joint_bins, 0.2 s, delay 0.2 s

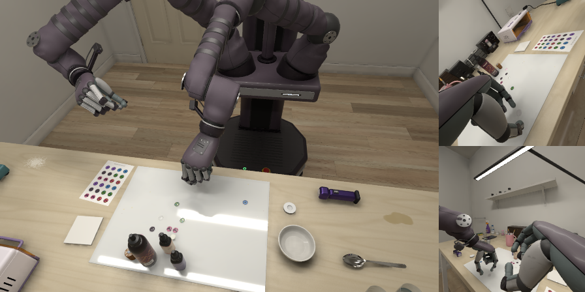R joints 6 37 -51 76 90 98 -78, 582 -372 943, 11 80 -59, 84 24 49, 11, tips 16 23 121, 16 62 123, 6 35 80, -9 32 70, -22 32 62. L joints -66 78 -61 71 64 36 -29, 657 -164 778, 0 1 -100, -89 46 1, 16, tips 15 -19 139, 15 -65 140, 6 -35 80, -8 -32 70, -22 -32 63. Torso joints 389. Camera 1041 -12 1338, -66 -15 -73, -18 98 -4

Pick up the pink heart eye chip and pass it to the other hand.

128 128 128 128 128 128 128 24 128 128 128 128 128 128 128 128 128 128 128 128 128 128 128 128 128 128 128 128 128 128 156 129 146 126 129 109 127 128 128 128 128 128 128 128 128 128 128
